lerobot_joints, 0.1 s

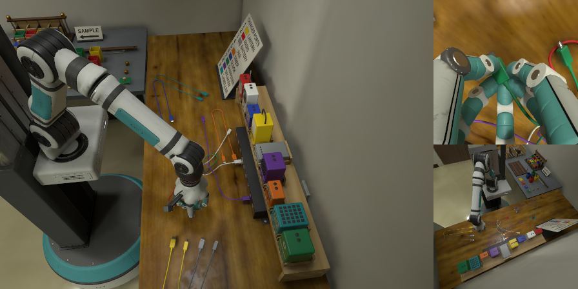R joints 31 20 105 -2 54 -111, 494 -271 52, -1 -3 -100, 15 99 -3, 12, tips 0 -24 147, 13 -4 149, 6 7 146, -6 7 146, -13 -4 149. Torso joints 470. Base. Camera 509 -710 906, 9 62 -78, 99 -13 1
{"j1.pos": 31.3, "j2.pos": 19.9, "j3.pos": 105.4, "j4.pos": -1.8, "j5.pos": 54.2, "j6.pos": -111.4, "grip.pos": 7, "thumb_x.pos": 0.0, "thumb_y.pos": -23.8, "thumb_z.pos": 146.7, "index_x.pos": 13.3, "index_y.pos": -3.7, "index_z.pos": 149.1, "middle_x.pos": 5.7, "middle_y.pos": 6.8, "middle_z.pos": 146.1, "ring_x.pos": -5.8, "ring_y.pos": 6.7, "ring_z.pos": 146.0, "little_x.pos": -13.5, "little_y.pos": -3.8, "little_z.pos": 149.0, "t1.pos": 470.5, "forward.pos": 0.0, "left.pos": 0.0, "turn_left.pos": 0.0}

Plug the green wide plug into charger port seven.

{"j1.pos": 31.3, "j2.pos": 19.8, "j3.pos": 105.4, "j4.pos": -1.7, "j5.pos": 54.4, "j6.pos": -111.4, "grip.pos": 0, "thumb_x.pos": 0.0, "thumb_y.pos": -19.8, "thumb_z.pos": 144.7, "index_x.pos": 1.3, "index_y.pos": -0.7, "index_z.pos": 143.1, "middle_x.pos": 1.6, "middle_y.pos": 2.7, "middle_z.pos": 143.1, "ring_x.pos": -1.8, "ring_y.pos": 2.7, "ring_z.pos": 143.0, "little_x.pos": -1.4, "little_y.pos": -0.8, "little_z.pos": 143.0, "t1.pos": 470.5, "forward.pos": 0.0, "left.pos": 0.0, "turn_left.pos": 0.0}
